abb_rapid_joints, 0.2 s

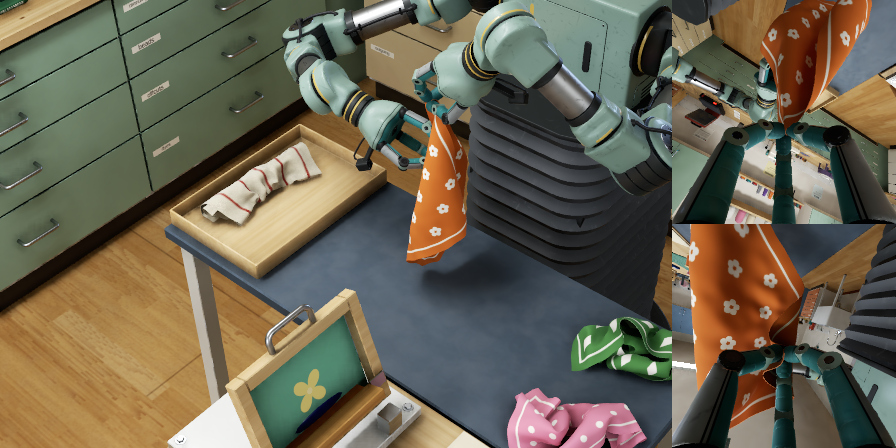R joints 57 48 -54 114 -71 62 34, 413 -39 185, -14 95 -28, -98 -8 20, 0, tips 0 -10 144, 5 3 144, -6 3 144. L joints 95 20 -48 82 -110 122 91, 487 5 370, -10 -65 -75, 47 64 -61, 0, tips 0 10 144, 5 -3 143, -5 -4 142. Torso joints 301. Base. Camera 1555 852 1324, -53 -53 -66, -68 73 -5
T_ROB_R: MoveAbsJ [57.3,47.7,-53.9,114.2,-70.6,62.4,33.5], vmax, fine, tool0;
T_ROB_R: g_MoveTo 0.0;
T_ROB_R: Set_thumb [0.0,-9.6,144.4];
T_ROB_R: Set_index [5.2,3.1,143.6];
T_ROB_R: Set_middle [-5.6,3.3,143.5];
T_ROB_L: MoveAbsJ [95.3,20.3,-48.0,81.6,-110.1,121.8,91.0], vmax, fine, tool0;
T_ROB_L: g_MoveTo 0.0;
T_ROB_L: Set_thumb [0.0,9.7,144.3];
T_ROB_L: Set_index [5.5,-3.3,142.7];
T_ROB_L: Set_middle [-5.2,-3.5,142.4];
Set_torso [300.7];
Set_base [0.0,0.0,0.0];

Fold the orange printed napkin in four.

T_ROB_R: MoveAbsJ [59.9,51.5,-53.5,120.2,-71.4,58.9,47.4], vmax, fine, tool0;
T_ROB_R: Set_thumb [0.0,2.6,137.8];
T_ROB_R: Set_index [-8.5,-5.3,133.3];
T_ROB_R: Set_middle [9.3,-5.3,133.0];
T_ROB_L: MoveAbsJ [95.4,19.5,-48.1,83.0,-112.9,119.4,94.8], vmax, fine, tool0;
T_ROB_L: Set_thumb [0.0,-1.2,138.2];
T_ROB_L: Set_index [-7.6,4.5,133.7];
T_ROB_L: Set_middle [6.7,3.4,134.3];
Set_base [0.2,0.0,0.0];
